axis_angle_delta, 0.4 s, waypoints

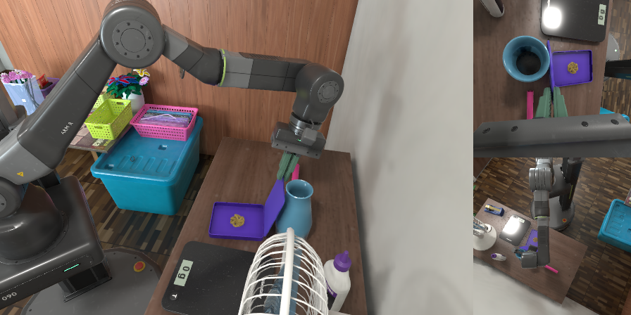R 320 566 150, 1 -31 -95, -58 -77 25, 4. Camera 706 193 639, -65 41 -64, 53 85 -1

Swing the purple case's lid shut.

position: -0.4 -0.5 0.1; rotation: 0.77 -0.64 0.00 2.6; gripper: 0.0
